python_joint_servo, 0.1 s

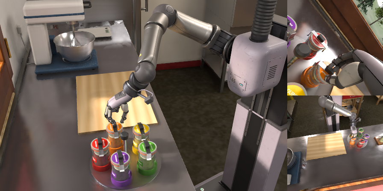R joints 123 24 48 91 -100 -58 89, 598 -89 995, 2 0 -100, 94 -34 2, 16, tips 13 24 104, 20 53 105, 5 53 105, -8 34 55. Torso joints 768. Base. Camera 964 690 1658, -44 -72 -55, -85 52 0
arm.servo_j([2.150, 0.425, 0.844, 1.585, -1.742, -1.020, 1.550])
arm.gripper.move(0.016)
arm.move_thumb(0.013, 0.024, 0.104)
arm.move_index(0.020, 0.053, 0.105)
arm.move_middle(0.005, 0.053, 0.105)
arm.move_ring(-0.008, 0.034, 0.055)
torso.move(0.768)
base.move(0.000, 0.000, 0.000)

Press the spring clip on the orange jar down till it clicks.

arm.servo_j([2.201, 0.427, 0.879, 1.595, -1.669, -1.077, 1.501])
arm.gripper.move(0.031)
arm.move_thumb(0.013, 0.016, 0.104)
arm.move_index(0.020, 0.067, 0.106)
arm.move_middle(0.005, 0.066, 0.107)
